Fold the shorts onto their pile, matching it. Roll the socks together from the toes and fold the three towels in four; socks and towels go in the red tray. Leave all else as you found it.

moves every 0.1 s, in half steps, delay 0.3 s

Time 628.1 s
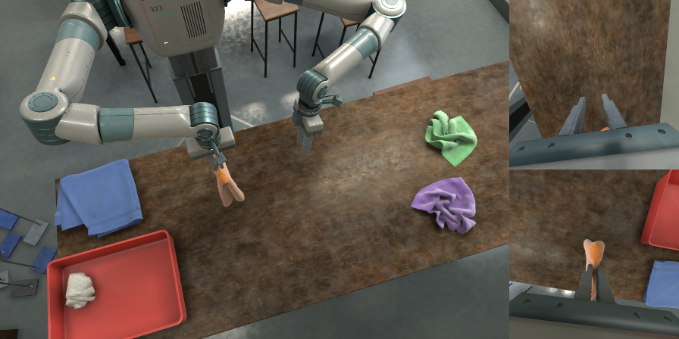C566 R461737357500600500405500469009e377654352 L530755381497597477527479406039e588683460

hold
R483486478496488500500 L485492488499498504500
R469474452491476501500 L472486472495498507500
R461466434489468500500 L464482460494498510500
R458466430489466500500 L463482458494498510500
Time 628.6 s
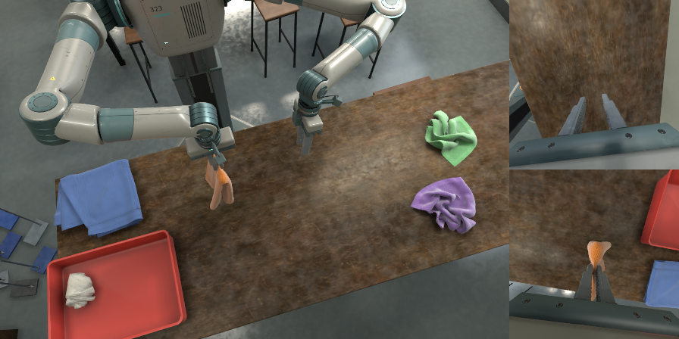C566 R461737357500600500405500469009e377654352 L530755381497597477527479406039e588683460

R460464431489466502500 L463482458494496510500
R461464434489464502500 L465482458494496510500
R461464434487464501500 L466482459494496510500
R461464434487464501500 L466482459494498510500
R460464431487466501500 L464482460494498510500
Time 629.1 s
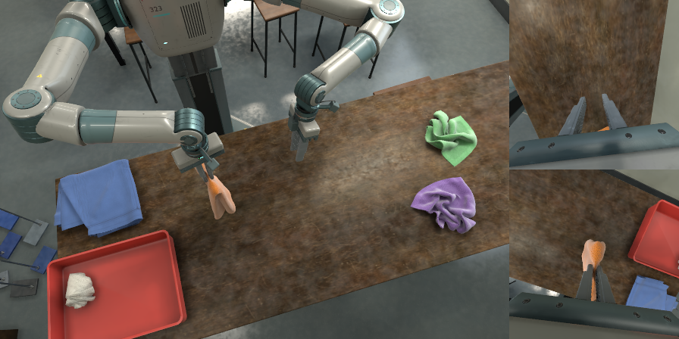C566 R454731343500600493414497449009e369651352 L524752373491596474531477408039e586684454

R460464431489466502500 L462482460494498510500
R460466431489466500500 L462480460493496512500
R461466434489466500500 L465482458495496513500
R461466434487466501500 L465482458494496510500
R461466434487466501500 L464482460494498510500e484500468
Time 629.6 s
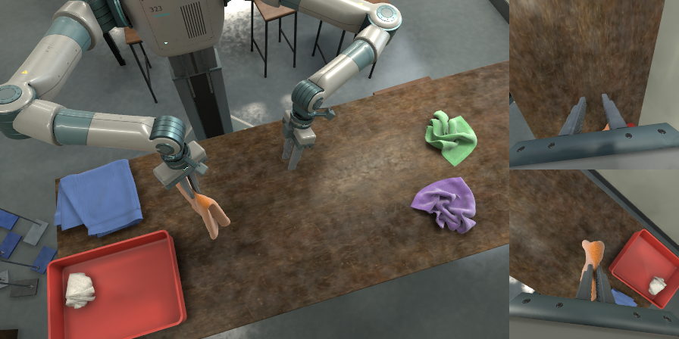C566 R446723328503599484430490429009e360649353 L516749363484594469535476409039e583685448

R456476430488466504500 L461484461495498513500
R450486425487468506500e477500504 L459490463496498516500
R447496422486468508500 L456494464498498516500
R447498422484470509500 L455494466498500516500
R446498423484470509500 L455494466498500516500
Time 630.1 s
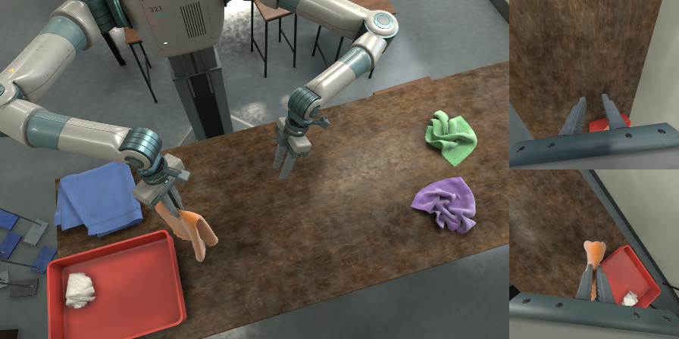C566 R438717313507597477449484416009e351648355 L509745355477591466539476411039e580686442

R448498424484470509500 L455494467497500518500
R448496424486470509500 L455494467495498518500
R447498422486470508500 L457494466495498518500
R449498422486470508500 L457494466498498516500
R449498422484470509500 L455494466498500516500
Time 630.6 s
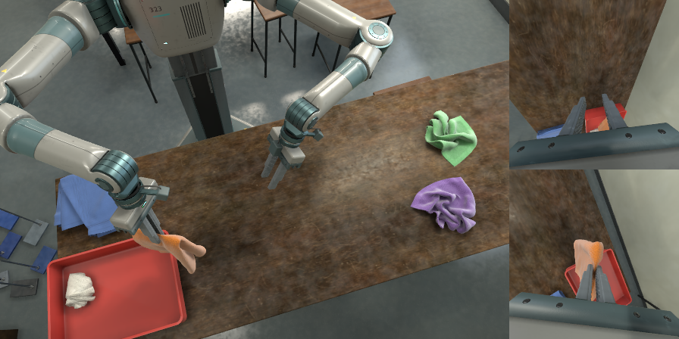C566 R426717293507595468474471408009e345650356 L499744345465586464543481412039e576689436

R449496422484470509500 L455494466498500516500
R448496424484470509500 L455494466497500518500
R448496424484468509500 L457494466497498518500
R451498427486470508500 L458494469497498518500
R460506444489476506500 L465494474498498516500
